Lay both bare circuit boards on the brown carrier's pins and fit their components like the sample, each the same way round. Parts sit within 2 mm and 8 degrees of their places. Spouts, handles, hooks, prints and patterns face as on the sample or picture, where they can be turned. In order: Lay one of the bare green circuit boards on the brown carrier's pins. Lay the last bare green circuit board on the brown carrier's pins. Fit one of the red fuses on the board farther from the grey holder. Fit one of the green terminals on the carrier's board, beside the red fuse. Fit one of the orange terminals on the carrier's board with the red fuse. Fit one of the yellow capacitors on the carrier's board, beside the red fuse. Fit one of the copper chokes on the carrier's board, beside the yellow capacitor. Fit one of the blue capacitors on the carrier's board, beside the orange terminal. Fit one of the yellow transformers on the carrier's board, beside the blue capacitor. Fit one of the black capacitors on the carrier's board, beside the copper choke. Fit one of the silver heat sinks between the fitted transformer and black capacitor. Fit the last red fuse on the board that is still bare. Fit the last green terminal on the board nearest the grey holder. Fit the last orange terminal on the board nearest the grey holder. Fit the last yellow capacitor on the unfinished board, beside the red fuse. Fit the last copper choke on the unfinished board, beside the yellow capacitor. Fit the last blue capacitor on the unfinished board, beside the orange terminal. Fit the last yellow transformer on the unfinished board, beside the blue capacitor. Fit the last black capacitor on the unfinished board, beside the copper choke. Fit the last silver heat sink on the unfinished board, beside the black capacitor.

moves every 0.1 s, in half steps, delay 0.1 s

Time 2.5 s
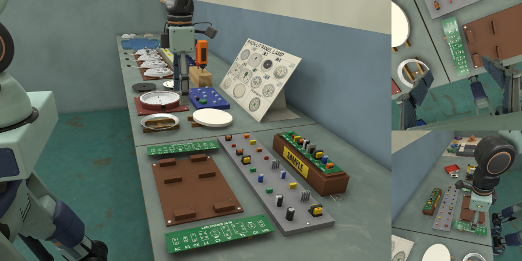C526 R489572446500600500520500402100e432443410

R503618497
R502598501
R500578500
R500552500
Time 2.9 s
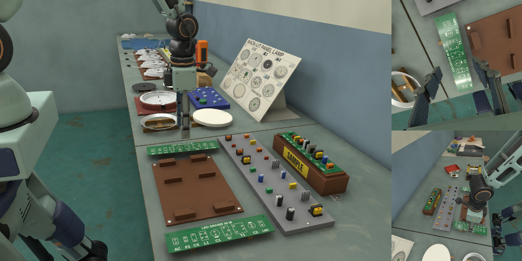C526 R490596446500600501520501402069e444453419

R500530500
R500514500
hold
hold
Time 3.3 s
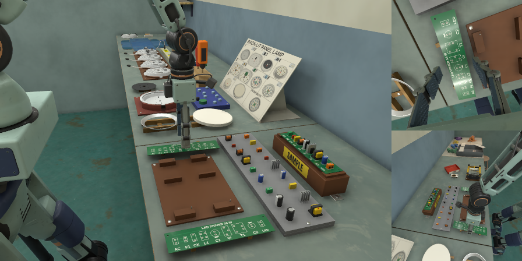C526 R490602446500600501520501402070e449457421

hold
R497512501
R497524501
R500530500
R502528501
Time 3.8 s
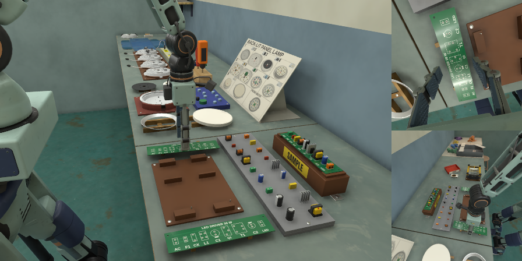C526 R490604446500600501520501402070e450459422

R500522500
R500512500
R500506500
hold
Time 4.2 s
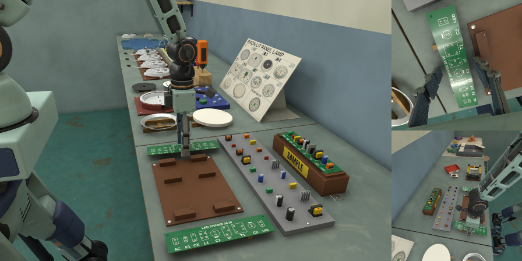C526 R490609446500600501520501402070e453462424

hold
R498500499500500500472
hold
R500500500
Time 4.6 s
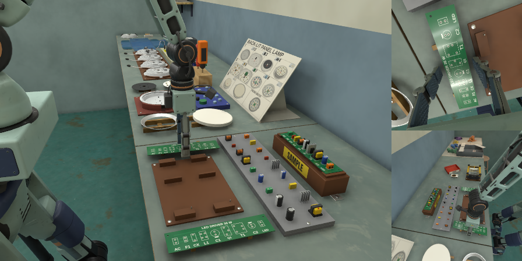C526 R490609446500600501520501402068e453462424

hold
hold
hold
hold
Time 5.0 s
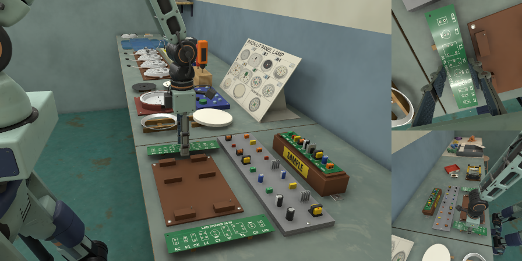C526 R490609446500600501520501402048e453462424

hold
R500484500
R500468496500502500500
R497458472500516500500
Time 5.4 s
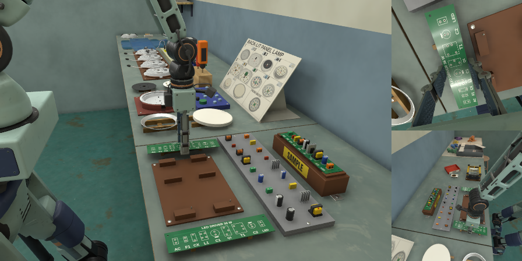C526 R490607446500600501520501402048e452461423

R494456447500534500500
R491466424500564500500
R490480411499592502500
R490492407499606502500
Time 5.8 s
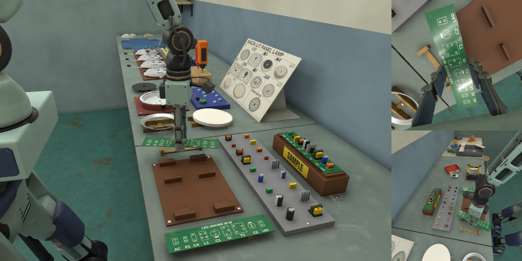C526 R489599433501600501483502401048e447454417

R491498405499608502500
R491504405497606501500
R491508409497600501500
R493520421498578499500
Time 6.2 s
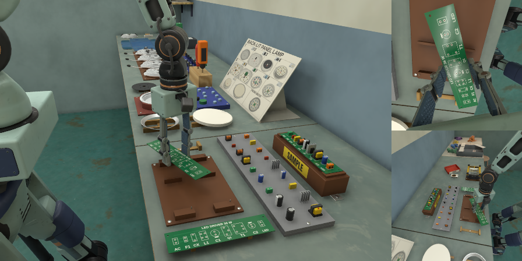C526 R487599412501600501417501445048e446451413

R493530436500550500500
R494530463500524500500
R499524487
R500514500
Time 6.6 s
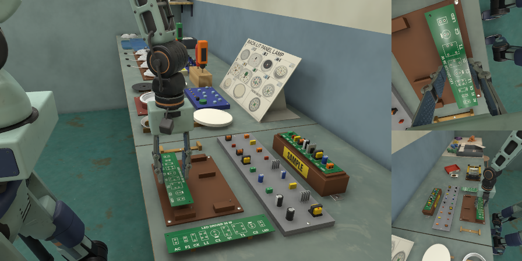C526 R486605400501600501403501475048e452453408

hold
hold
hold
R503502499
R507506499
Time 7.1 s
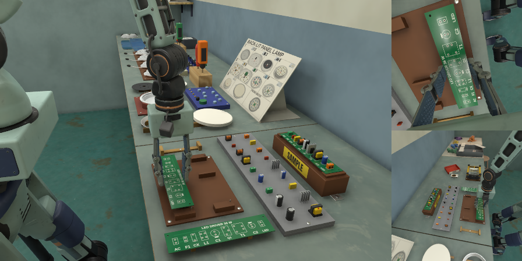C526 R486606401501600500403501474048e454454408

R507508499
R503510499
R500510500
R500510500
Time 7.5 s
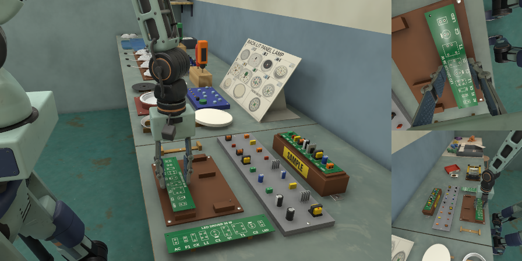C526 R487608400501600500403501474048e455455407

R500508500
hold
hold
R500502500500500500521
hold
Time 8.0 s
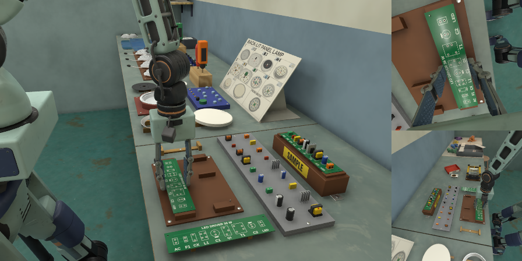C526 R487609400501600500403501474048e457456407

hold
hold
hold
hold
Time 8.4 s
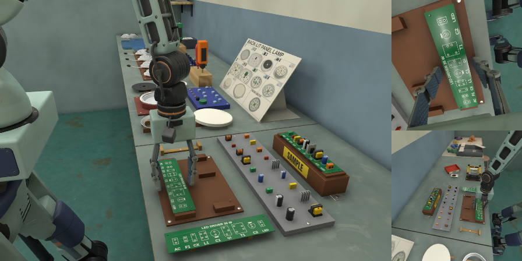C526 R487609400501600500403501474069e457456407

R500492500
R500476500
R507462490500494500500
R518452469500482500500e472476490
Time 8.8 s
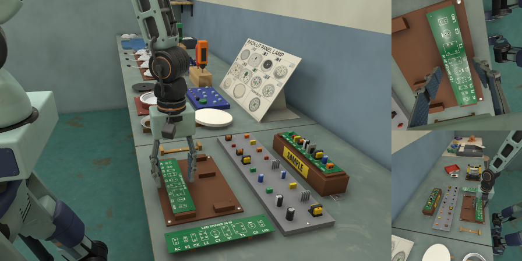C526 R487606400501600500404501474069e455455408

R534456445500456500500
R546470428500422500500
R552484415499400502500
R552494414499392502500
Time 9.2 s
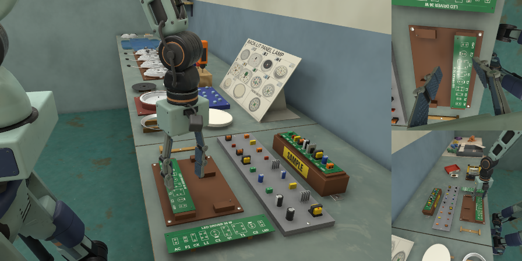C526 R495598387501600501423501436069e452450400

R553498412498390499500
R553500412499390497500
R551506417500400500500
R543514431500424500500
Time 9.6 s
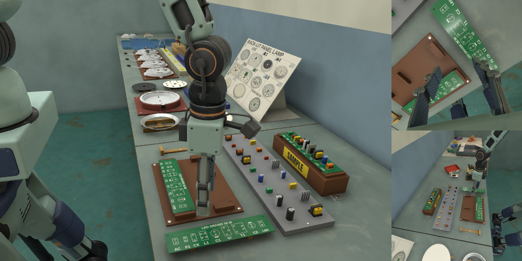C526 R507597368500600501495501400069e459453383

R531520452499450497500
R515522476499478497500
R505516493
R501508498500500500500
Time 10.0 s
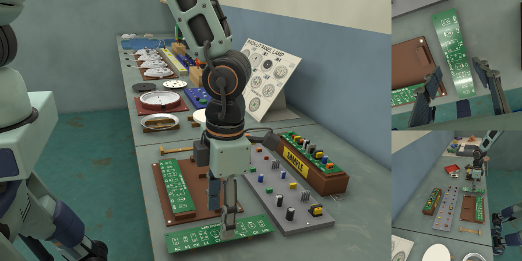C526 R512601360500600501525501403069e464458372

hold
hold
hold
R502510501
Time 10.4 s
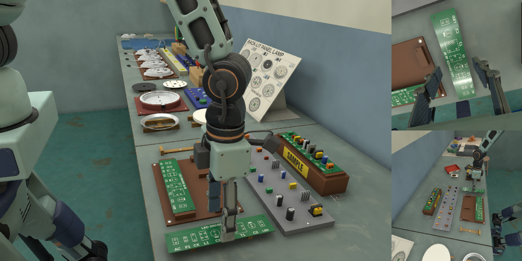C526 R512602360500600501525501403069e465458372

R502522501
R502530501
R500530500
R500522500
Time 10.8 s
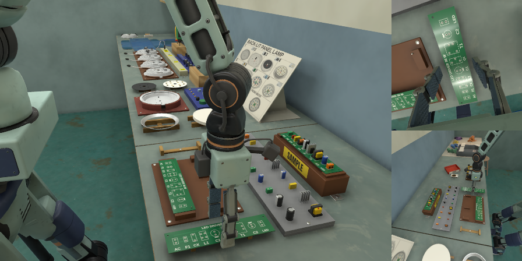C526 R513607360500600501525501403069e467461371

R500512500
R500506500
hold
hold
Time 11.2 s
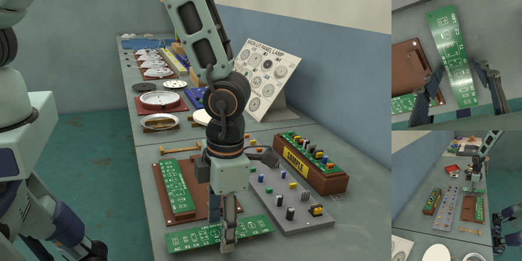C526 R513609360500600501525501403069e469463371

R500498500500500500472
hold
hold
hold
hold
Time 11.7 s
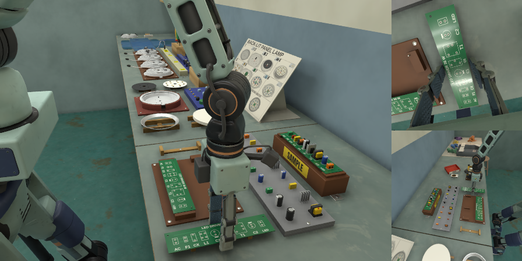C526 R513609360500600501525501403051e469463371

hold
hold
hold
R500488500500500500504
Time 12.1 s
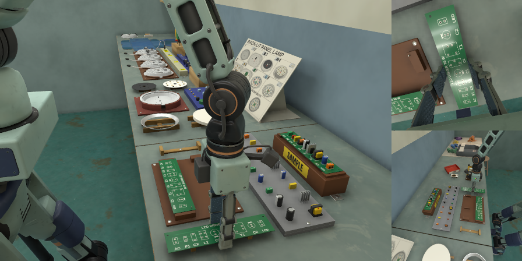C526 R513609360500600501525501403048e469463371

R498476504500502500500
R498462519500508500500
R497456538500520500500
R496464559499548502500
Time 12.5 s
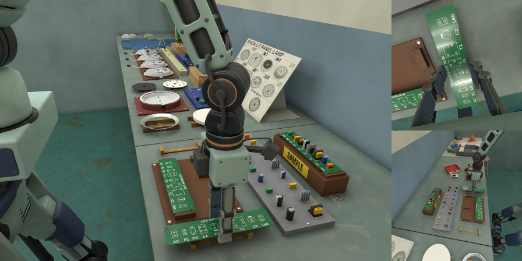C526 R512604361501600501523501403048e466460372

R495476576499574502500
R496488585500588500500
R493494586500596500500
R494498585500598500500
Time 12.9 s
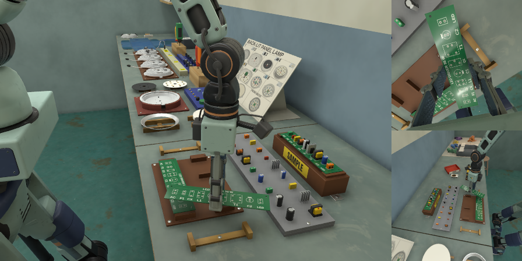C526 R511598377501600500474500403048e462456387

R496500585500598500500
R493506586500594500500
R495512583500586500500
R496522566500562500500
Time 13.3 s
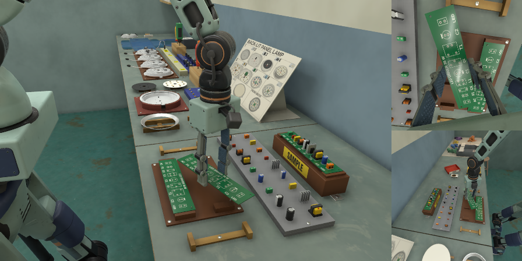C526 R510599395501600500416500445048e459457406

R497530549501536498500
R498528525503516499500
R501520509
R500512500
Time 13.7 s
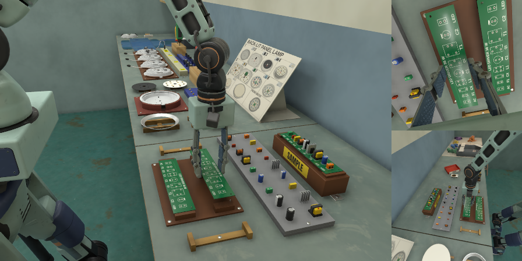C526 R509604406501600500403501474048e459462415

R500504500
hold
hold
R501502498
R501506498
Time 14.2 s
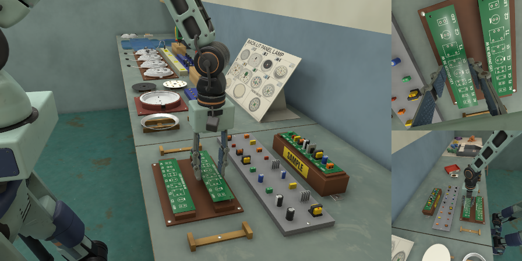C526 R509606407501600501403501474048e460463415

R501510498
R500510500
R500510500
R500512500
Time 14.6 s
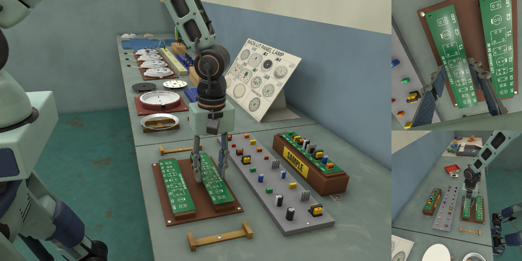C526 R509607406501600500403501474048e461464415

hold
hold
hold
hold
R500502500500500500513
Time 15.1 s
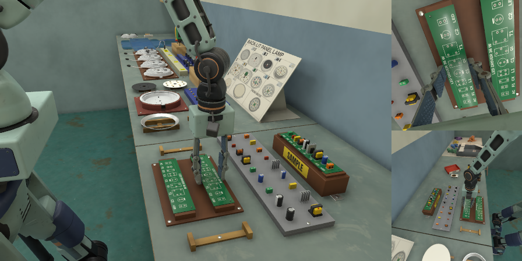C526 R509609406501600500403501474048e462465415

hold
hold
hold
R500492500e493498510
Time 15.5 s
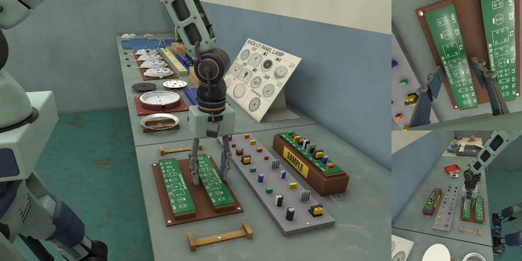C526 R509609406501600500403501474061e462465415

R500480500e485492509
R502468510e479484508
R512456523e473482512
R525456548500500500462e474492526
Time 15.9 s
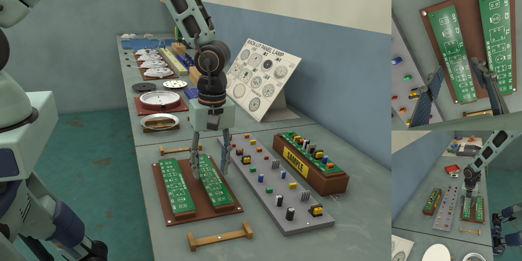C526 R510604408501600501403501474061e459463416

R537466575e481510540
R547480594e492526549
R553490604e503538549
R552500601e509546545
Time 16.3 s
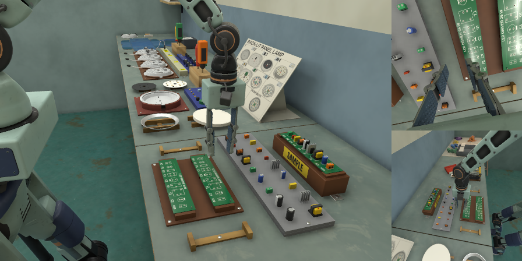C526 R518597425501600500403501474033e455464424

R548508597500500500500e513552540
R539516582
R530526561
R520528539
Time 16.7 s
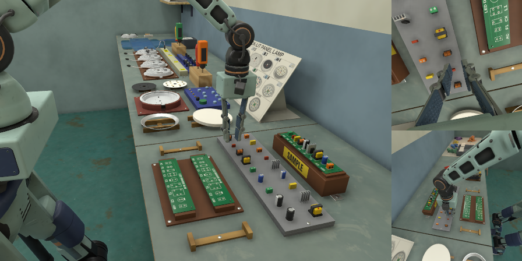C526 R527599444500600500403500474023e457475433

R510524517
R503516503
R502508501
hold
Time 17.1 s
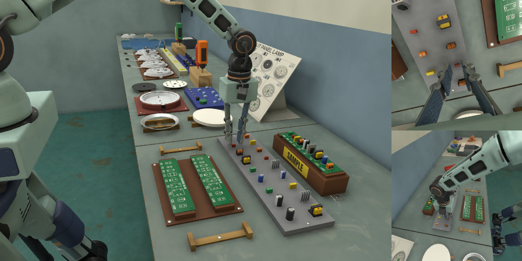C526 R529604448500600500403500474023e460481436

hold
hold
R498510499
R496518498
R498520499
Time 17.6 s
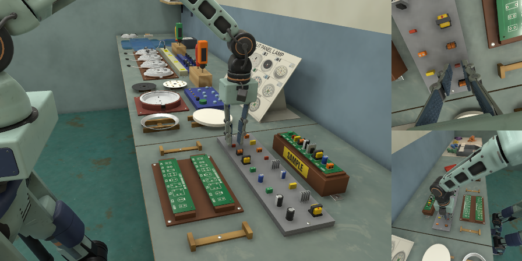C526 R529606448500600500403501474023e460482436

R500514500
R500508500
hold
R500504500500502500483
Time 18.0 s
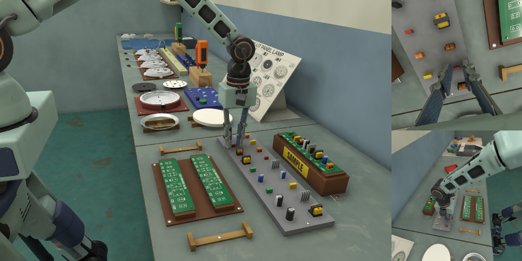C526 R529608448500600500403501474023e461483436

hold
R500504500500500500500
hold
hold
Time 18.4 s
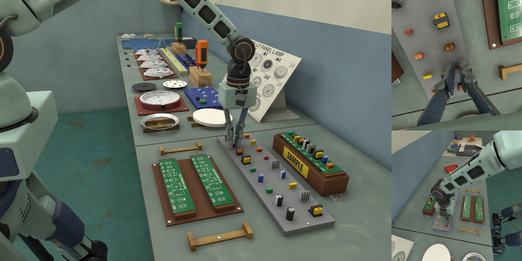C526 R529608448500600500403500475011e461483436

hold
R500502500500500500495
hold
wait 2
R500486500
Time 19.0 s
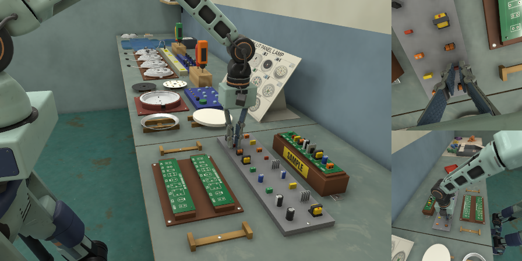C526 R529608448500600500403500475010e461483436

R495470496
R476452485
R452448471
R425456452
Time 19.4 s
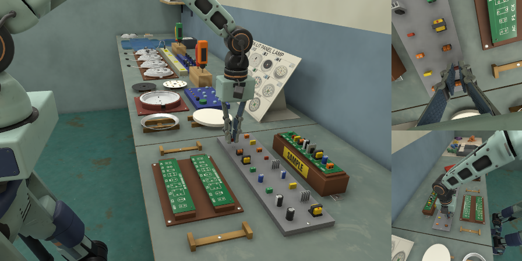C526 R526601446501600501403501475010e458478435

R401474438
R390488431
R390496431
R394506433
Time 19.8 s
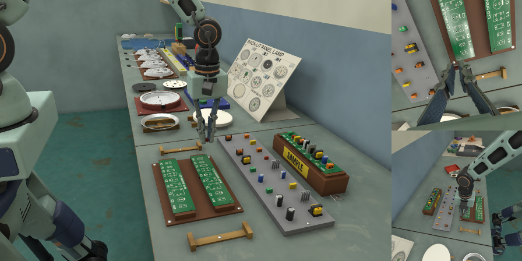C526 R505595432501600501403502475010e447461428

R397514436
R417524449
R441534464
R469534480
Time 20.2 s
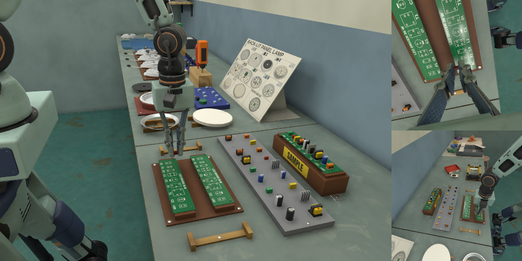C526 R485599419501600500403501475010e441452420

R488526493
R496514498
hold
hold
